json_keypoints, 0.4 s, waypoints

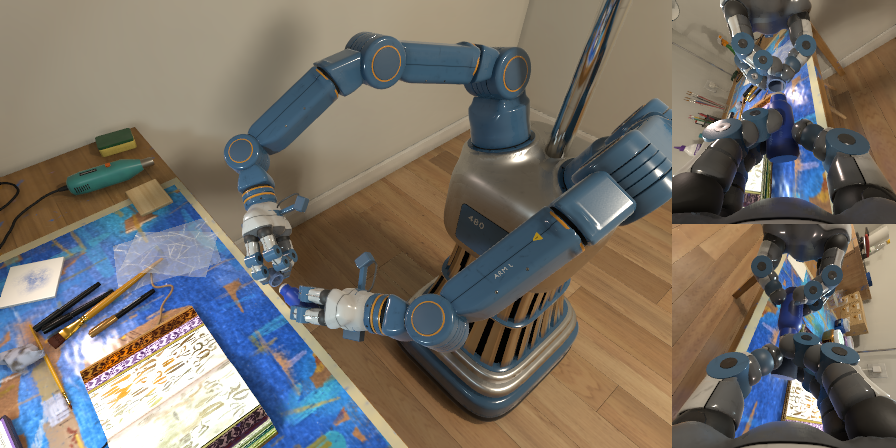R 691 -99 116, 29 83 -48, 67 19 72, 4, tips 0 -13 114, 15 5 111, -21 22 118. L 686 -6 109, 38 -85 -37, -73 -3 -69, 14, tips 0 19 115, 16 -11 113, -17 -24 119. Camera 900 357 718, -42 -56 -71, -78 62 -3
{"right": {"points": [657.1, -198.4, 174.0, 683.6, -101.3, 107.6, 699.4, -96.9, 124.5], "thumb": [0.0, -12.8, 113.7], "index": [15.4, 5.2, 110.5], "middle": [-21.2, 21.5, 118.3]}, "left": {"points": [641.0, 96.0, 153.1, 674.1, -6.2, 97.1, 698.7, -5.4, 120.3], "thumb": [0.0, 18.9, 114.5], "index": [15.5, -10.7, 112.7], "middle": [-16.8, -24.5, 118.6]}}

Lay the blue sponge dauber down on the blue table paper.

{"right": {"points": [657.6, -207.7, 174.7, 685.3, -110.2, 109.6, 698.7, -106.5, 124.0], "thumb": [-1.0, -3.8, 108.7], "index": [15.2, 4.9, 110.3], "middle": [-11.2, 1.6, 107.3]}, "left": {"points": [639.6, 103.4, 153.1, 678.4, 1.8, 101.3, 693.6, 2.5, 115.6], "thumb": [0.0, 10.9, 110.5], "index": [11.5, -14.9, 114.9], "middle": [-8.8, -7.4, 109.5]}}
